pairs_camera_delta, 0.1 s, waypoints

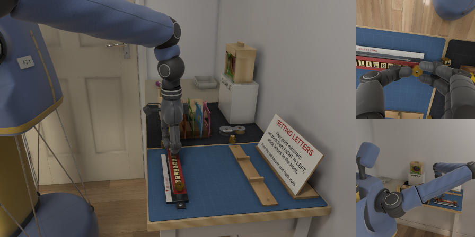R -19 98 858, 0 91 41, -17 -40 90, 13, tips 0 -18 158, 15 17 159, -15 17 160. Base. Camera 481, 0 -91 -41

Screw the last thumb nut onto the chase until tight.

position x=-3 y=+0 z=+0 rotation rx=+0.1 ry=+31.8 rz=+14.4 grip=-13 thumb thumb_x=+0 thumb_y=+2 thumb_z=-1 index index_x=+0 index_y=-3 index_z=-1 middle middle_x=+0 middle_y=-3 middle_z=-2 | base forward=+0 left=+0 turn_left=+0.0
